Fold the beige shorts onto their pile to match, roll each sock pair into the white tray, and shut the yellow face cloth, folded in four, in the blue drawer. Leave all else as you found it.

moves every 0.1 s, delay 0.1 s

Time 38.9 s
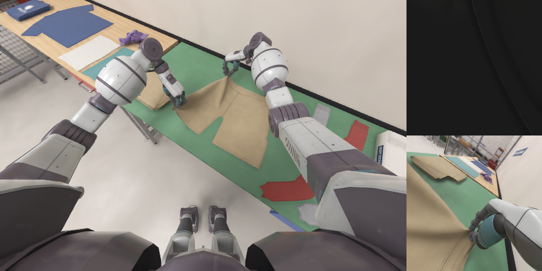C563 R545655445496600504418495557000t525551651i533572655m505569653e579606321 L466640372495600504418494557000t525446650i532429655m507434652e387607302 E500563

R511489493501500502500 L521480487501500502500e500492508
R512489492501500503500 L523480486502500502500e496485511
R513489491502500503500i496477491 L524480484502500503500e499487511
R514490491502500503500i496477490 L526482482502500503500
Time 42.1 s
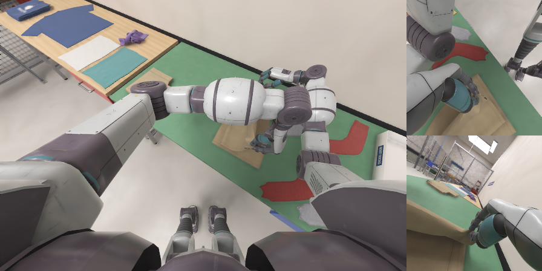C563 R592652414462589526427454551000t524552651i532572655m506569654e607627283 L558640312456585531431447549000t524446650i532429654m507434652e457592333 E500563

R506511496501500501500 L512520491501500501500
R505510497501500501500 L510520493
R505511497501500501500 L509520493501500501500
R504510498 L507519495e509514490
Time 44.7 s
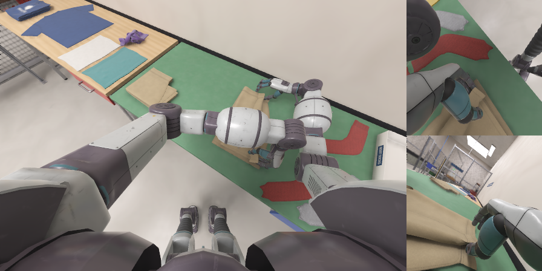C563 R597666411459587529429450549055t521520653i530596655m506595655e605629281 L567666306454582533433443547055t521480653i530404655m505404654e467607322 E500563

hold
hold
L499501500
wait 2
R501500500
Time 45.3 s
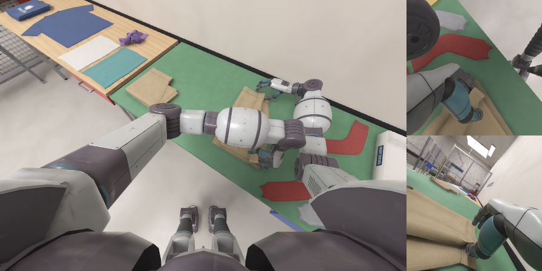C563 R597666411459587529429450549056t521520653i530596655m506596655e605629281 L567666306454582533433443547056t522480653i530404654m505404654e467607322 E500563

L499501500
hold
L499501500
R500500499
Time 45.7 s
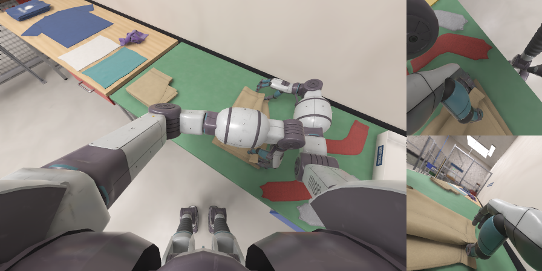C563 R597667411459587529429450549056t521520653i530596655m506596655e605629281 L567666306454582533433443547056t522480653i530404654m505404654e466607322 E500563

L499501501
hold
L499501500
hold
L499501500
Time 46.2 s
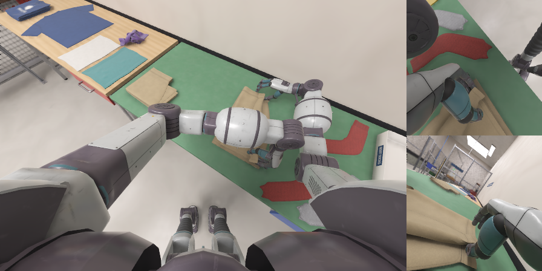C563 R597666411459587529429450549056t521520653i530596655m506596655e606629281 L566667306454582533433443547056t522480653i530404654m505404654e466607322 E500563

hold
R501500500
Lm501500500
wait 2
R498498499497500497500t500498500i500502500m500503500 L500498502498500497500t500502500i501496500m500497500
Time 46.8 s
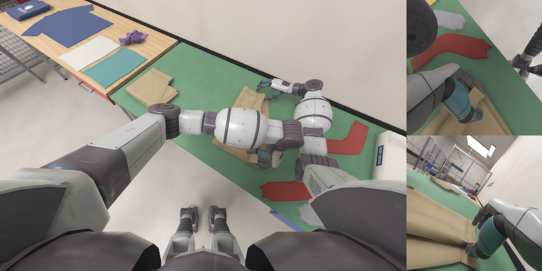C563 R597667411459587529429450549056t521520653i530596655m506596655e606629281 L566667306454582533433443547056t522480653i530405654m506404654e466607322 E500563

R497496498495500493500t500494500i500506500m500506500 L500496504495500493500t500506500i501492500m500492500
R497493498494500490500t500493500i500507500m500507500 L499494506492500489500t500507500i500491500m500492500
R496493497492500488500 L499493507490500487500i500496500m500495500
R496491496491501487500 L499492508489500485500m500499500
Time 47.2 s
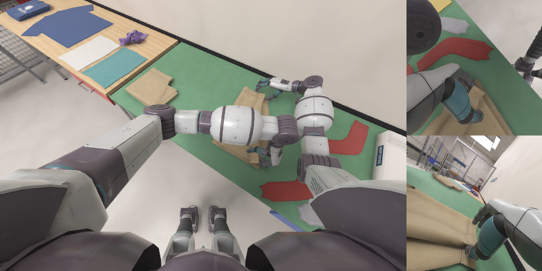C563 R596665410467591524425459552066t521515653i530601655m506601655e607628281 L567665307461588527428453551067t521485653i530397654m506398654e460609322 E500563

R496491496491500487500 L500491509489500484500
R496492495490500486500 L499492509489499484500
R496492496490500486500 L499492508489500484500
R495492497491500487500 L499494507489500485500
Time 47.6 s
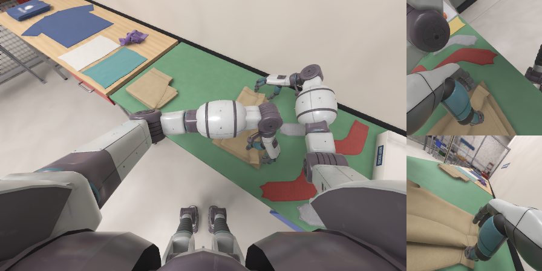C563 R596662408485598511420482557070t521513653i530603655m506603655e612625281 L567662310482597513420478556071t522487653i530396654m506396654e447613319 E500563

R496493497491500488500 L500494507490500486500
R496494497492500490500 L500495507491500488500
R497496497494500491500 L500496506493500489500
R497499497495500492500 L499500508494500491500
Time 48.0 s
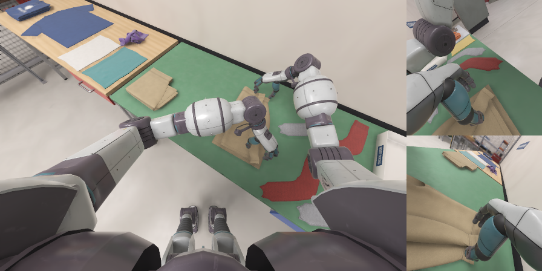C563 R595660406503600498418504558070t521513653i530603655m506603655e615621285 L568659312502600498418502558071t522487653i530397654m506396654e439618314 E500563

R496502496495500493500 L499503510495500492500
R494504495494500492500 L498506513494500492500
R493507494493500491500 L497507516493499491500
R492508494492500490500 L497507518493499490500
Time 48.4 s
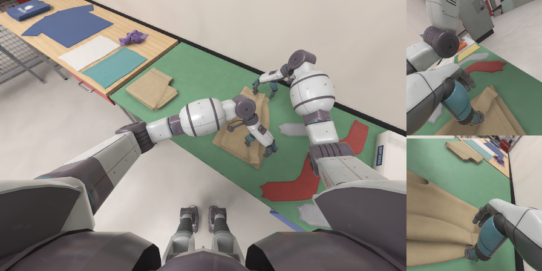C563 R594660404515598491420517557070t521513653i530603655m506603655e614619288 L568660316514598490420518557071t522487653i530397654m506396654e435621310 E500563

R492507494492500489500 L497507518493500489500
R492507493492500489500 L498507517493500489500
R493507493493500490500 L498508516493500490500
R494506495494500492500 L499507514494500491500
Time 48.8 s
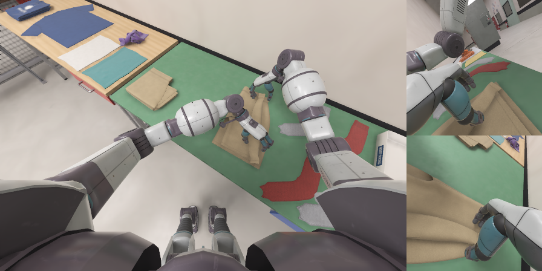C563 R591663400529593480424536554070t521513653i530603655m506603655e613617292 L568663323529593480424536554071t522487653i530397654m506396654e433626305 E500563

R495505496495500493500 L499505511495500493500
L499503506497500496500
R498501499
R500499500500500500500 L500500500
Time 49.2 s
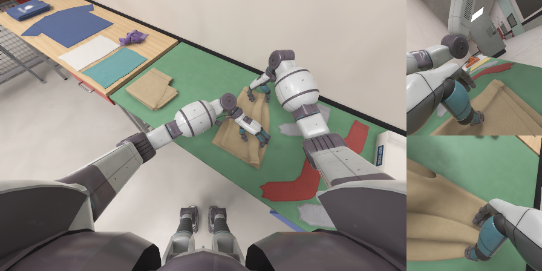C563 R590665398538588473428547551070t521513653i530603655m506603655e611617294 L567665327539588473428547551071t522487653i530397654m506396654e435628302 E500563

hold
hold
hold
R503500498 L503501498
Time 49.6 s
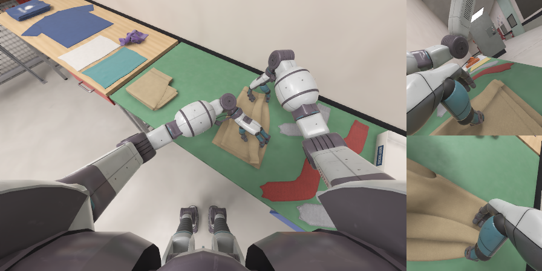C563 R589665398538588473428547551070t521513653i530603655m506603655e611617295 L567665327539588473428547551071t522487653i530397654m506396654e435629302 E500563

R506500496 L507501495
R507501495 L509501493
R507501495 L509501494
R507501495 L509501494
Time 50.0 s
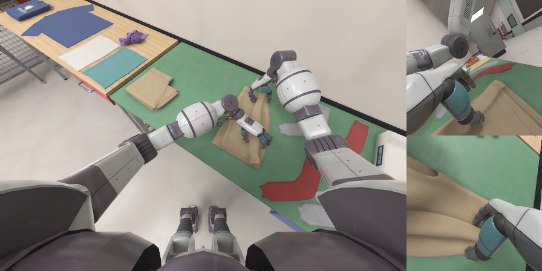C563 R592665397538588473428547551070t521513653i530603655m506603655e612617293 L570665325538588473428547551071t522488653i530397654m506396654e436629302 E500563

R507500495 L509500494
R508500494 L510500493e504499501
R510499494 L511500492t500499500
R511500493 L512500492
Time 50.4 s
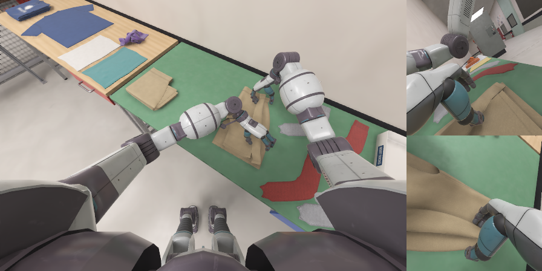C563 R595665394538588473428547551070t521513653i530603655m506603655e614617291 L574665323538588473428547551071t521488653i530397654m506396654e439629301 E500563

R511501492 L513500490
R512501490 L514500490
R514499491 L515500489t501498500
R514499491 L516500489
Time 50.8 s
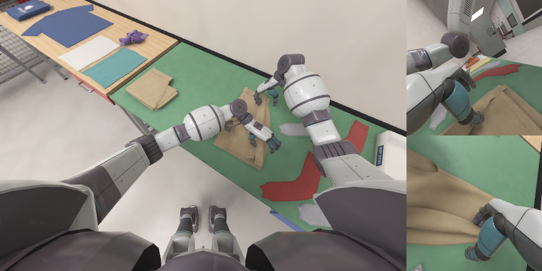C563 R600665391538588473428547551070t521513653i530603655m506603655e618617287 L580665319538588473428547551071t521488653i530397654m506396654e442630301 E500563

R514501491 L516500489
R514501490 L516500489
R514500491 L515500489
R512499491 L514500490
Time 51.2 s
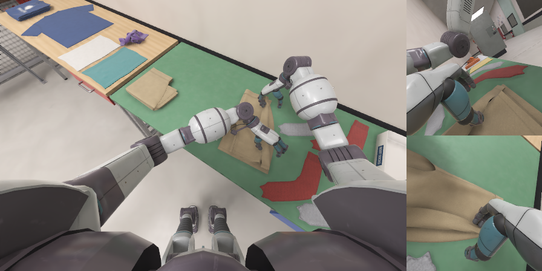C563 R606665387538588473428547551070t521513653i530603655m506604655e622617283 L586665314538588473428547551071t521488653i530397654m506396654e447631300 E500563

R512500491 L514500490t501498500
R512500492 L513500491
R510500493 L512500491
R508500494e502501495 L510500493
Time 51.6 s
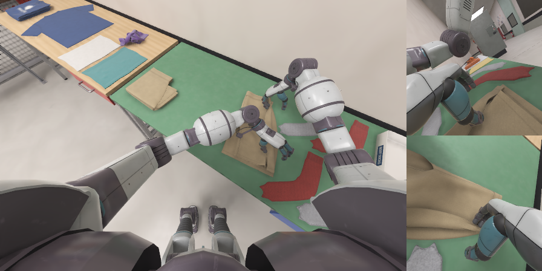C563 R610665384538589473428547551070t521513653i530603655m506604655e625616279 L592665311538588473428547551071t521487653i530397654m506396654e451631299 E500563

R507501495e501502496 L508500494
L505499496
R502500499 L502500498
hold
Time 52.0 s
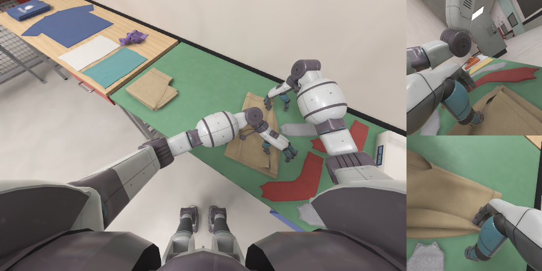C563 R613666382538589473428547551070t521513653i530603655m506604655e626617277 L595665308538588473428547551071t521487653i530397654m506396654e454632299 E500563

Rm501499499 Lt502498500
hold
R500496500 L500496500
R500487500m500501500 L500487500t501499501
R500478500m499501501 L500479500
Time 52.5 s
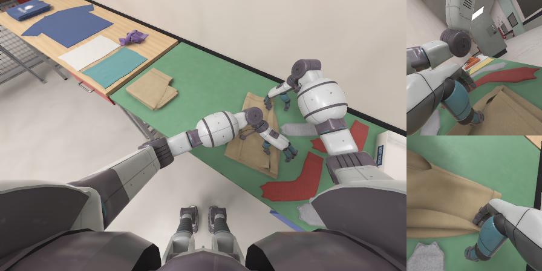C563 R613665382538588473428547551070t521513653i530603655m507602654e626617277 L595665308538588473428547551070t522486653i530397654m506396654e454632299 E500563

R500476500 L499476500t499501500e496493510
R499480500t500504500i500497500m499497500 L496479502500499500500t499497499i500504500m500503500
R498488499500501501500t500506500i500493500m500493500 L489487506500496501500t499494499i500505500m500506500
R498494500501502501500i500495500m500495500 L482494509499493502500t499496500i500505500m500505500
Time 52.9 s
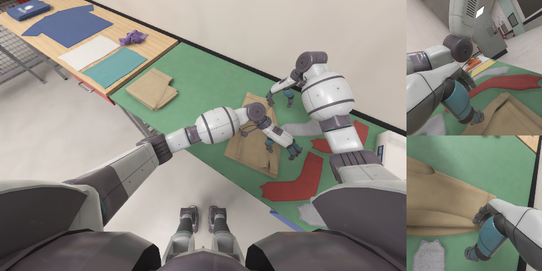C563 R613656382538588474428547551069t521513653i530603655m506603654e628614278 L594656309539588473428547551068t522486653i530397654m506397654e452629302 E500563

R497496499502502501500t500504500i500495500m500495500 L476496512499492503500t500496500i500505500m500505500
R496494499502502502500t500504500i500495500m500495500 L474495513499491503500t500497500i500505500m500505500
R496494499502503502500 L472495514499490503500t500497500i500504500
R496495499502503502500t500499500i500499500m501500500 L471495514499489503500t500498500m500501500
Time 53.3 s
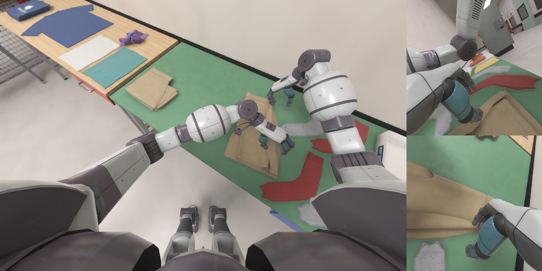C563 R612653381536590475428544554056t521519653i530595655m506595654e629615277 L585653313538590477421544542055t522480653i530404654m506404654e442629302 E500563

R496494499502503503500t500506500i500496500m500498500 L469494516499489504500t501488498i500507499m500503499
R496493499503503503500t500500501i500499500m500499500 L466494517499488504500t500499500i500501500m500501500
R496493498503503502500t500501500i500499500m500499500 L465494518499487504500t500496500i500503500m500502500
R495494498503503502500t500499500i500502500 L463494518499487504500t499505501i500497501m500499501
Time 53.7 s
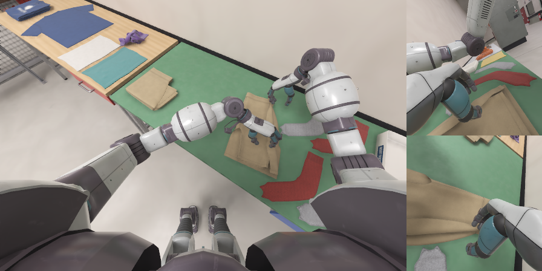C563 R610651381531592476429539559049t521523653i530592655m506593654e629616275 L572651320537591482413540527044t522473652i530410654m506407654e427628300 E500563

R495492499503504503500t500501500i500501500 L462492520499487504500e463490497
R495492499503504503500 L461493520499486505500
R495493498503504503500 L461493520499486505500
R495493498503504503500 L460493520499486505500
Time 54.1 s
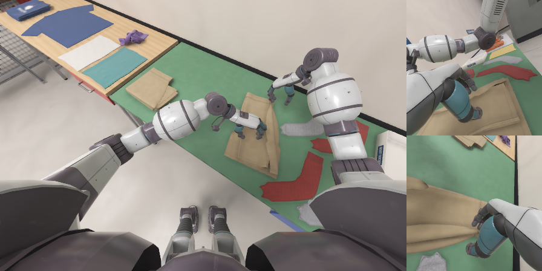C563 R607648381527594479431534564050t521522653i530593655m506593654e629617273 L556648329534593488407535509050t521477653i530407655m506407655e412625298 E500563

R494492498503504503500 L459492521499485505500
R495491498503504503500 L458492522499485505500
R494493498503504504500 L458492522499485505500
R495493498503504504500 L458492522499485506500
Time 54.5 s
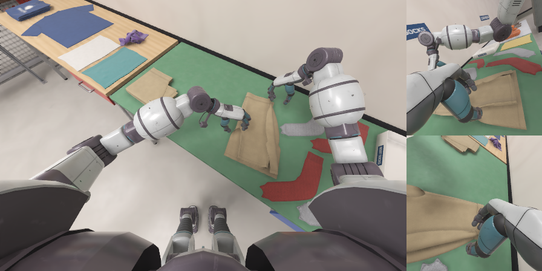C563 R605644380521596482434528570050t521523654i530593655m506593654e628619270 L539645338529595493405528488050t521477653i530407655m506407655e397621294 E500563

R495492498503504503500 L458492522498485506500
R495492498504504503500 L458492522499485505500
R494492498504504503500 L458493521499485505500
R494492498503504503500 L459493521499485506500
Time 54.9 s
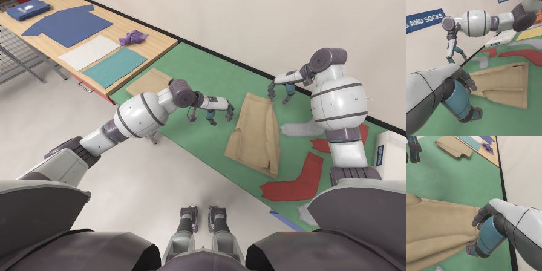C563 R602641380515598486437521575050t521523654i530593655m506593654e628621267 L521641347524597497408521467050t521477653i530407655m506407655e385616290 E500563

R495492499503504503500 L460492522499485506500
R495493499503503503500 L461492522499485505500
R495493498503503503500 L461493521499485505500
R495492498503504503500 L462493520499486505500
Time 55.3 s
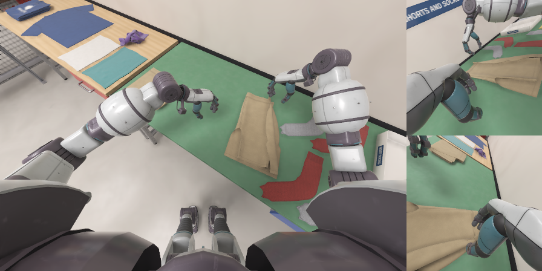C563 R600638379511599490440514579050t521523654i530593655m506593654e627623264 L504638356517599499416514447050t521477653i530407655m506407655e377612286 E500563

R495493498503504503500 L463493519499487505500
R495494498503503502500 L465493519500487505500
R496494499503503502500 L466494519500488505500
R496494499502503503500 L468494518499488505500
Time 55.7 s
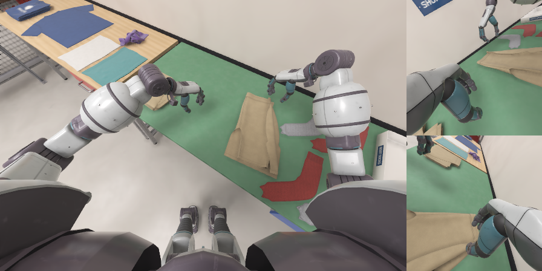C563 R597635378506600494444508582050t521523654i530593655m506593654e626625262 L488635364511599500428508431050t521477653i530407655m506407655e370607284 E500563

R495494499502503503500 L470494517499489505500
R496495499502503502500 L472495515499490504500
R497495499502503502500 L474495514500490504500
R497495498502502502500 L475495513500491504500
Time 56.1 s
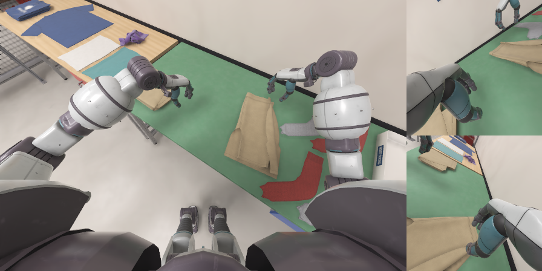C563 R595633378503600497447504585050t521523654i530593655m506593654e624626260 L475633371505600500440503420050t521477653i530407655m506407655e367603283 E500563

R496496499502502501500 L479496511500492503500
R497498499 L484497508499494502500
R499499500501501501500 L492498505
R500499500 L498499502500499501500
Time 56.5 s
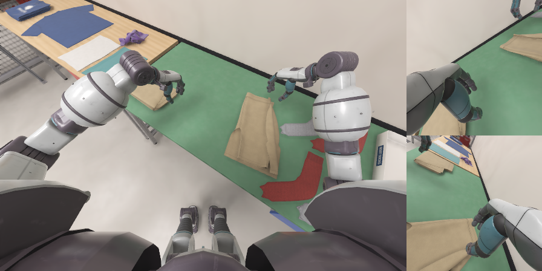C563 R594631378501600500450501587050t521523654i530593655m506593654e624628259 L466631376501600500449500414050t521477653i530407655m506407655e365601283 E500563

hold
hold
R499502503500498500500t500504500i500497500m500497500e496501504 L507502499500504500500t500502500i500498500m500498500
R497505506500496500500t500505499m500499500 L515505497500507500500
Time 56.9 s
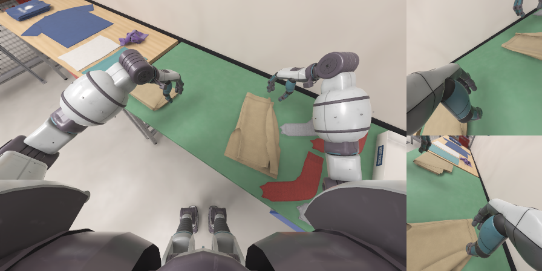C563 R594631378500600500450500587050t521523654i530593655m506593654e623628259 L465631376500600500450500413050t521477653i530407655m506407655e365601283 E500563

R495507509500496500500t501514497i500491498m500496499 L521507496500509500500
R495508510500495500500t500501500i500498500m500498500 L524508495500510500500
R494508510500494500500t500506500i500496500m500497500 L526508494500512500500
R494508511500494500500t499494501i500503501m500500501 L528508493500513499500
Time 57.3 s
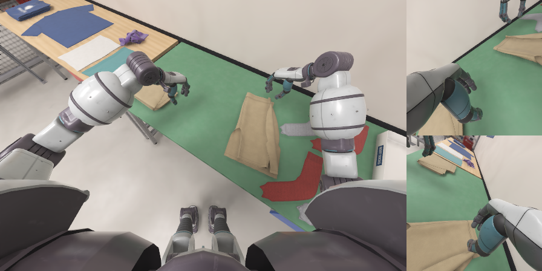C563 R592633381500600500445500584035t522532652i530586654m506589654e622628262 L473633375500600500440500420054t521479653i530405655m506405655e368603286 E500563

R493509512500494500500 L530509493500513499500
R492510512500494500500 L532509494500514500500
R492511513500493500500 L534510493500515500500
R492510514500492500500 L536510493500516499500
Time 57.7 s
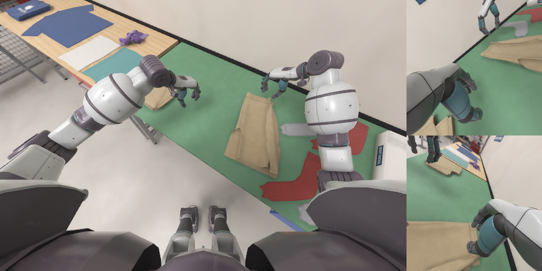C563 R590637386500600500438500578042t521527653i530589655m506589655e620627266 L485637372500600500426500433054t521479653i530405655m506405655e375606291 E500563

R493511514500492500500 L536512492500516499500
R492511514501493500500 L537511492500516500500
R492511515501493500500 L538511491500516500500
R491511515500492500500 L538511491500517499500
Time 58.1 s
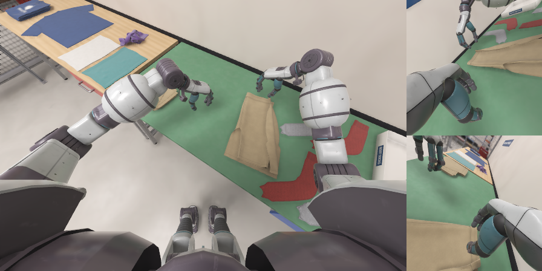C563 R586642392500600500429500571042t521526653i530589655m506589655e618626272 L500642369500600500412500452054t521479653i530405655m506405655e384609297 E500563

R491511515500492500500 L538511492500517499500
R491512515500492500500 L538511492500517500500
R492512514501492500500 L538511492500517500500
R492511514501492500500 L537511492500517499500
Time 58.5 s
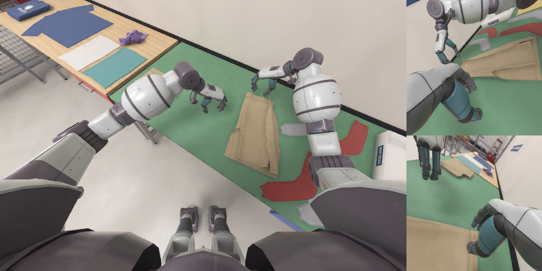C563 R582647398500600499422501562042t521526653i530589655m506589655e615624279 L516646365500600500403500475054t521479653i530405655m506405655e395611304 E500563

R491510514500492500500 L537511492500516499500
R491510514500493500500 L536511492500515500500e530500516
R492511513500493500500 L534510493500515500500
R493510512500493500500 L533509494500515500500
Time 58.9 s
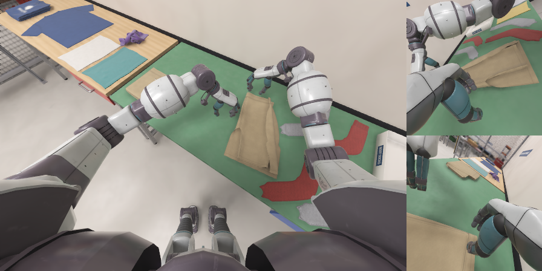C563 R579651404500600500415500553042t521526653i530589655m506589655e612622286 L532651362500600500400500499054t521479653i530405655m506405655e408612311 E500563

R493508512501493500500 L531509493500514499500
R493509511501494500500 L530508493500513499500
R494508511500495500500 L527508494500511500500
R495507510500495500500 L525507495500511500500
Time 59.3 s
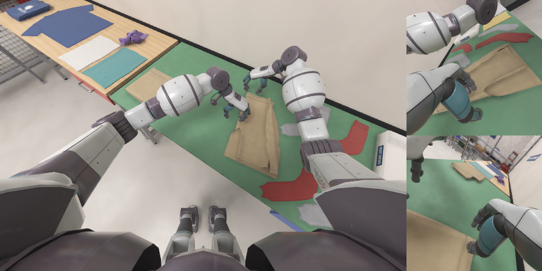C563 R576655409500600500410500544042t521526653i530589655m506589655e608620292 L545655359500600500402500519054t521479653i530405655m506405655e421612316 E500563

R495506509500496500500 L521507495500510500500
R495507507500496500500 L518506495500508500500
R497508504 L511507498500504500500
R499510501 L504510500
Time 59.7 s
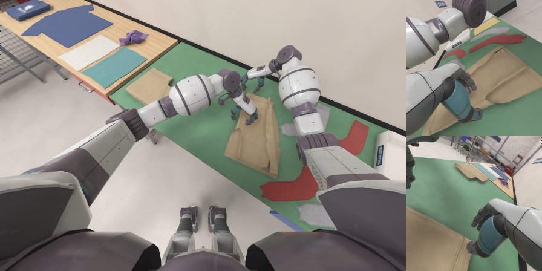C563 R574658412500600500408500538042t521526653i530589655m506589655e605618297 L554658357500600500406500533054t521479653i530405655m506405655e432612319 E500563

R500515500 L500514500
R500518500 L500515499
R501518500 L500516500
R500517500 L500517500
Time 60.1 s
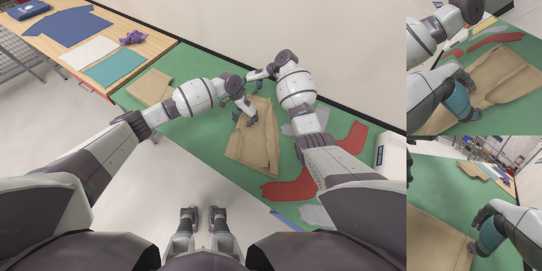C563 R574664413500600500407500538042t521526653i530589655m506589655e604619297 L555663357500600500406500534054t521479653i530405655m506405655e434613318 E500563

R500516500 L500515500
R500513500 L500512500
R500508500 L500507500
hold
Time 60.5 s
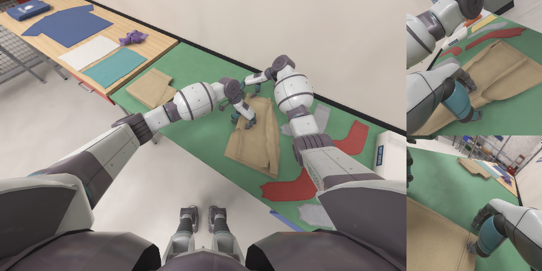C563 R574671413500600500407500538042t521526653i530589655m506589655e603620297 L555669357500600500406500534054t521479653i530405655m506405655e434615316 E500563

hold
Rt500502501i500498500m500498500 Lt500498500i500503500m500502500
Rt501502500m500499500 Lt500497500m500501500
Rt501511499i500493499m500496499 Lt501489499i500507499m500504499
Rt500502500i500499500m500499500 Lt500498500i500502500m500503500
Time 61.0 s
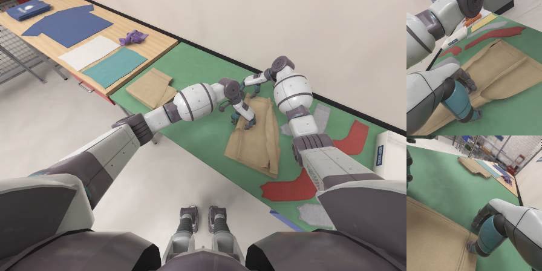C563 R574671413500600500407500538040t521527653i530588655m506588655e603620297 L555670357500600500406500534051t521477653i530407655m506406655e434615316 E500563

Rt501508499i500496499m500497499 Lt500494499i500506499m500503499
Rt500499500i500500501m500499500 Lt500502500i500501500m500501500
Rt500501500i500499500 Lt500499500i500502500m500503500
Rt501511498i500494499m500496499 Lt500493499i500504499
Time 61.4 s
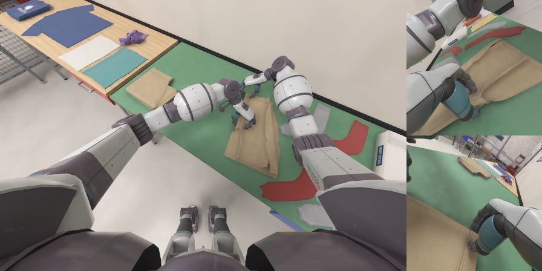C563 R574671413500600500407501538031t522533653i530584654m506585654e603620297 L555670357500600500406500534040t522471653i530413654m506409654e434616316 E500563

R500501500t500499500i500499500m500499500 Lt501482497i499512498m500506499
Rt500503500i500498500m500499500 Lt502477494i499515496m500508498
Rt500510497i500493498m500497499 Lt502479494i500514496m500509497
Rt499499501i500499501m500498501 L500501500i500510497m500507498
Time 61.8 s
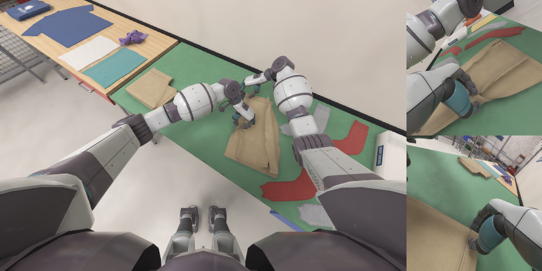C563 R574671413500600500407500538026t522536652i530581654m506583654e602620297 L555670357500600500406500534017t523456650i529423652m506416653e434616316 E500563

Rt500502500i500499500m500499500 Lt500497500i500504500m500503500
Rt501511497i500493498m500496499 Lt499502501i500501501m500500501
Rt502524492i500484494m500491497 Lt500500501i500502500m500501501
R500501500t503526490i500483494m500491497 Li500503500m500502501
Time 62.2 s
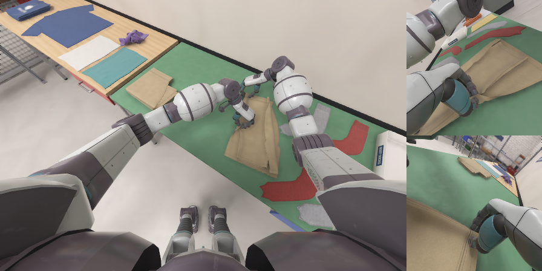C563 R574671413500600500407500538016t522541652i530576653m506580654e603620297 L555670357500600500406500534006t523451649i529428652m506421652e434616316 E500563

Rt502519492i499486495m500493497 Lt500496499i500504499m500503500
Rt502518493i499485495m500494498 Lt501485495i500511497m500507499
Rm500494498 L500501500t502480492i500514495m500508497
R500501500t503520492i500483494m500493498 Lt502480492i500515495m500507498
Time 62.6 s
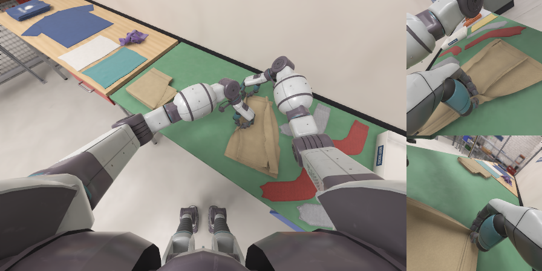C563 R574671413500600500407500538002t522551649i529572653m506575652e602620297 L555670357500600500406500534003t523450649i530429652m506425653e434616316 E500563

Ri500482493m500492498 Lt502479492i499517494m500506498
Rt503521491 Lt502479491m500506498
Rt503522491i499481493 L500501500t502478491i499518493m500507498
Rm501492497 Lt502477490i500519493
hold
R500502501t503523490i500480492m501491497 Lt502476490i499520492m501507497
